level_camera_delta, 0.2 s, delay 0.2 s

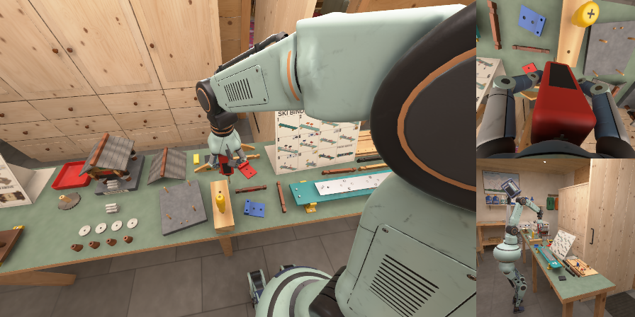R -38 445 331, 2 100 0, -97 2 24, 29, tips 0 -27 145, 9 23 142, -15 6 143. Base. Head -9 52. Camera 678, 0 78 62, 100 0 0

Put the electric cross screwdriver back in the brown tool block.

R461499497500494501499t499541471i472458462m541486461 B500500500
